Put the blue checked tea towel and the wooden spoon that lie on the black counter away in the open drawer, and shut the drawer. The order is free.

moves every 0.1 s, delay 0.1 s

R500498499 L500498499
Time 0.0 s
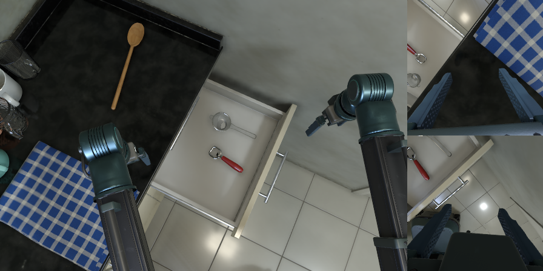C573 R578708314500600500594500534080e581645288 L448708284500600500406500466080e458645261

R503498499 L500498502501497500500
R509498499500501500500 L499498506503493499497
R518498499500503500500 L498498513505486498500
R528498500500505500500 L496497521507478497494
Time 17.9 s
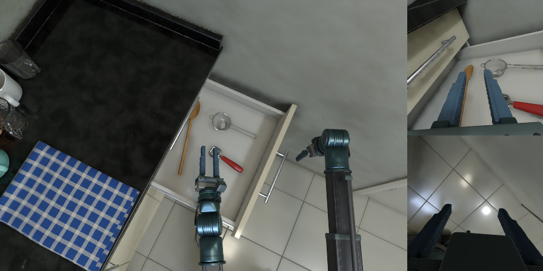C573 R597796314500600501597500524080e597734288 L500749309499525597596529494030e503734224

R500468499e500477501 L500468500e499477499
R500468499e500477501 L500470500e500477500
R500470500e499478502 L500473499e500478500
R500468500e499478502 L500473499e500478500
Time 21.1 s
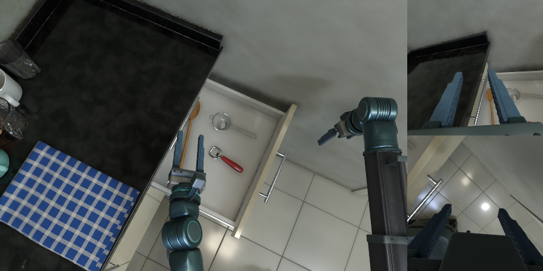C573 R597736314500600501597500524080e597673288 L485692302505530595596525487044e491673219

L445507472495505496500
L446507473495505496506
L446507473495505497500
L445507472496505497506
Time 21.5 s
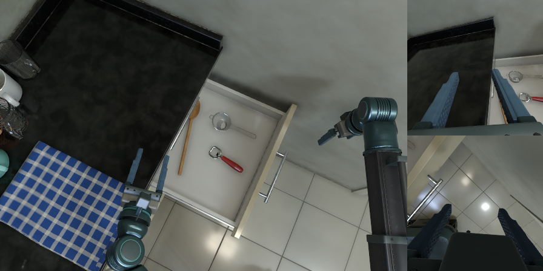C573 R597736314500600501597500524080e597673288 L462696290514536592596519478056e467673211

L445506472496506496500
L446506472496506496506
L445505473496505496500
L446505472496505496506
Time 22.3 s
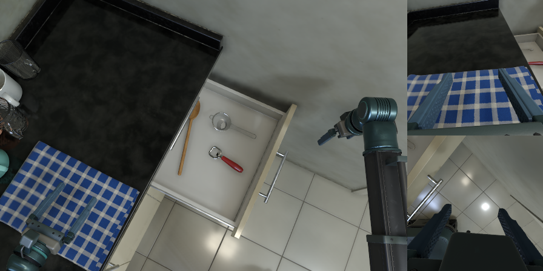C573 R597736314500600501597500524080e597673288 L416701266534544583592504461078e417673198

L471500485498503498500
L482500490499502499500
L492499495
hold
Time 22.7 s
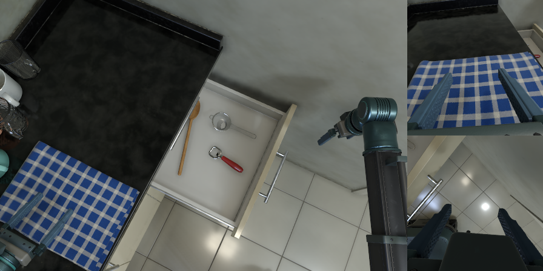C573 R597736314500600501597500524080e597673288 L405702260539545581590500457078e402673195

hold
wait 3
L501499500
hold
L501498500
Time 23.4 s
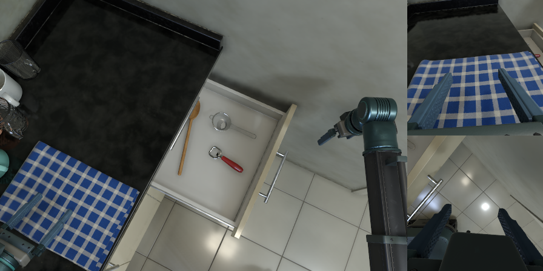C573 R597736314500600501597500524080e597673288 L405702260538545581590500457078e401673195

L501498499
hold
L501500499499500500500
L500505499497500501500
L500512499494500503500
L500520499490500505500
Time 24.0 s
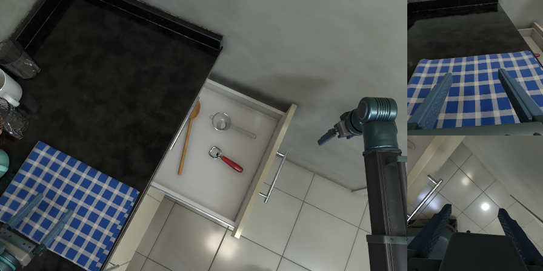C573 R597736314500600501597500524080e597673288 L405703260538547580590500457078e401673196

L500524499487500507500
L500523500488500506500
L501518500490500505500
L501512499493500504500
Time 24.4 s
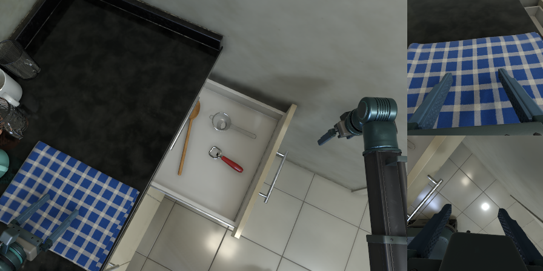C573 R597736314500600501597500524080e597673288 L405712261534562571590500457078e403673201

L500506499496500502500
L500503499498500501500
L500503499499500501490
hold
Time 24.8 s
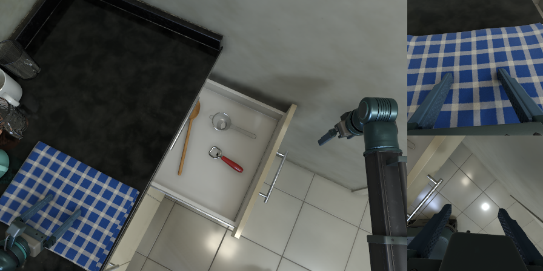C573 R597736314500600501597500524080e597673288 L405715261532567567590500457078e404673203

L500503499499500501490
L500503499499500501490
L499503500499500501490
L499503500499500501490
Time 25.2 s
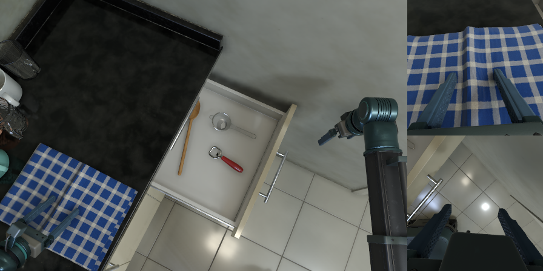C573 R597736314500600501597500524080e597673288 L405715260532567567590500457060e405673203

L499503500499500501490
L499503500499501501490
L499503500499501501490
L499503500499500501490
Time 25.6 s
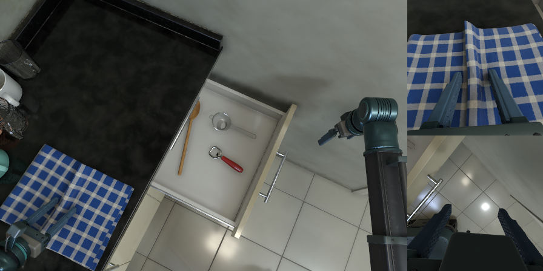C573 R597736314500600501597500524080e597673288 L405715260532567567590500457045e404673203

L500503500499500501490
L499503500499500501490
L499503500499500501490
L499503500499500501490
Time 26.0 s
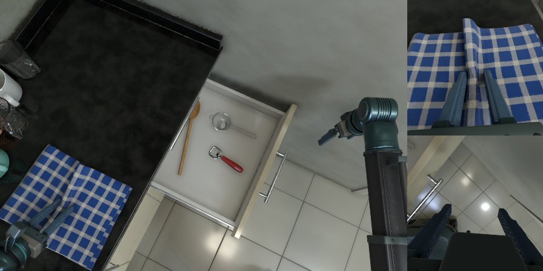C573 R597736314500600501597500524080e597673288 L405715260532567567590500457028e404673203

L499503500499500501490
L499503500499500501490
L499503500498500501491
L500503500498500501493
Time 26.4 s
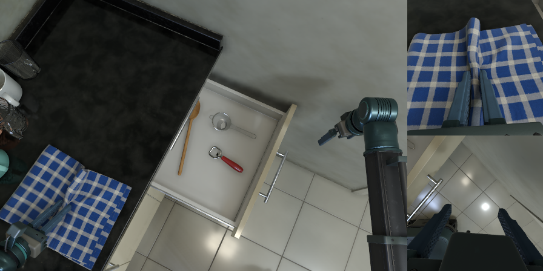C573 R597736314500600501597500524080e597673288 L405715260532567567590500457014e404673203

L500503500498500501494
hold
hold
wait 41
L502496500502500499500
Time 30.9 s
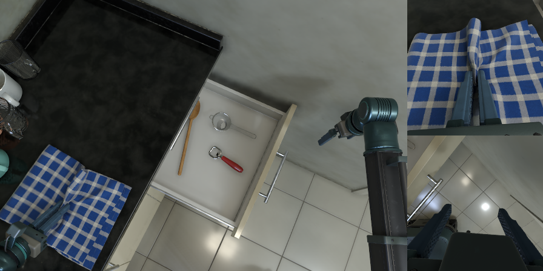C573 R597736314500600501597500524080e597673288 L405715260531567567590500457008e404673203

L504487501507500496500
L508469503515500492500
L512454503522501490500
L524448505523500489500
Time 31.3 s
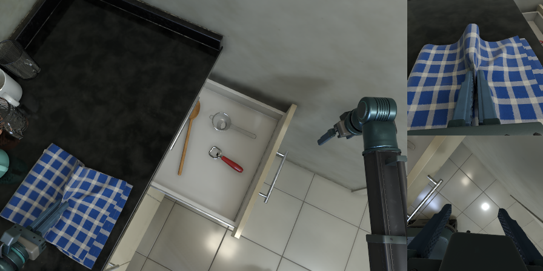C573 R597736314500600501597500524080e597673288 L408705262537549578590500457006e405673197

L537450510521500489500
L548458514517500491500
L555467516513500494500
L559475517510500496500
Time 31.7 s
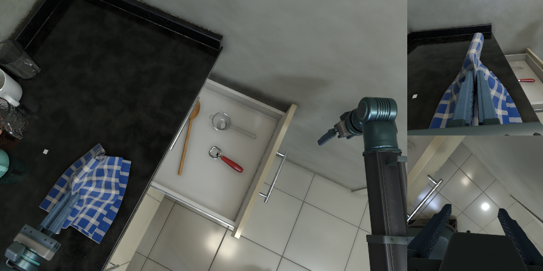C573 R597736314500600501597500524080e597673288 L424689267542525587590500457006e414673195

L561480517508500496500
L561483518506500497500
L561486518505500497500
L561487518505500498500
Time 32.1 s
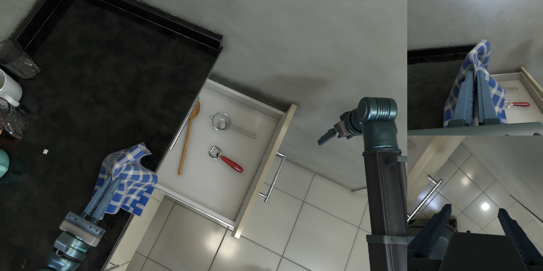C573 R597736314500600501597500524080e597673288 L449682275542514589590500457006e436673199

L561488517505500498500
L561488517504500498500
L561488518504500498500
L560489518504500498500
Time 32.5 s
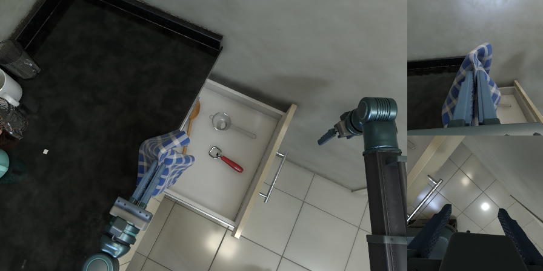C573 R597736314500600501597500524080e597673288 L475678283543507590590500457006e458673204

L557489516504500498500
L549490513504501498500
L539492511
L526494507502500499500
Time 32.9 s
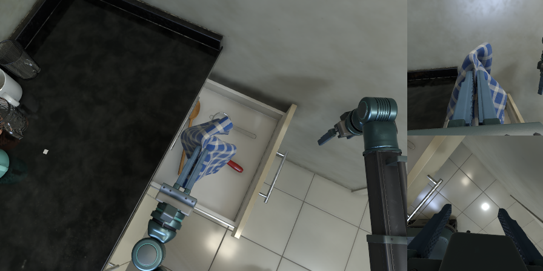C573 R597736314500600501597500524080e597673288 L498675291543502590590500457006e478673210

L516495504
L507496501
hold
hold
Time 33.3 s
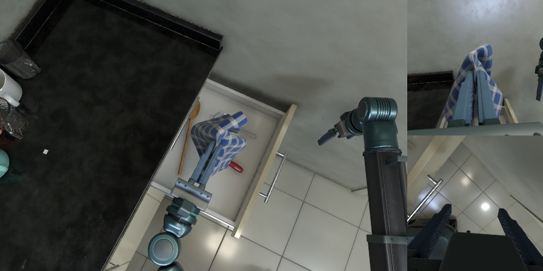C573 R597736314500600501597500524080e597673288 L504674293543500590590500457006e484673212

hold
hold
L499498498
hold
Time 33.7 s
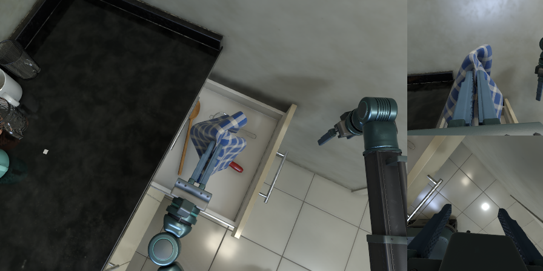C573 R597736314500600501597500524080e597673288 L504674293543500590590500457006e484673212

L499498498
hold
hold
hold
hold
